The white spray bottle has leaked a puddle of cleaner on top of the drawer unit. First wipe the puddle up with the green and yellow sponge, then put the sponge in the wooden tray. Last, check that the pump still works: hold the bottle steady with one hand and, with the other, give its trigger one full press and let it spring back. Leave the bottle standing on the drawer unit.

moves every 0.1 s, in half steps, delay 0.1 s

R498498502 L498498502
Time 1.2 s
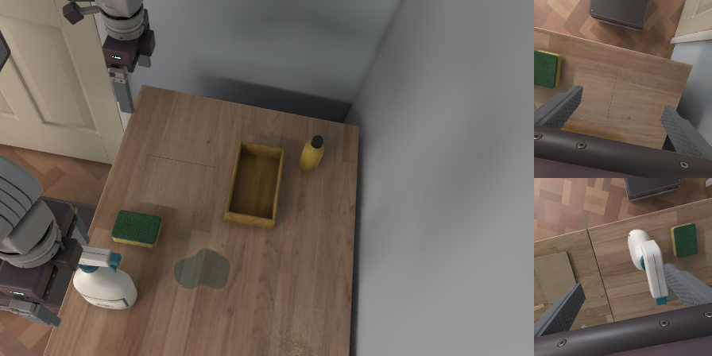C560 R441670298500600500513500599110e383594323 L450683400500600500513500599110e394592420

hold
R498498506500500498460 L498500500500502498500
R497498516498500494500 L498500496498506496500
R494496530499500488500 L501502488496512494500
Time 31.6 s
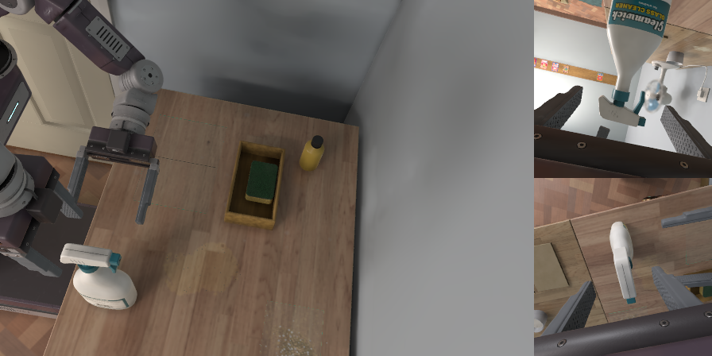C560 R439665310517599498512500599079e371620331 L446687330488521403599500488110e404637415

done
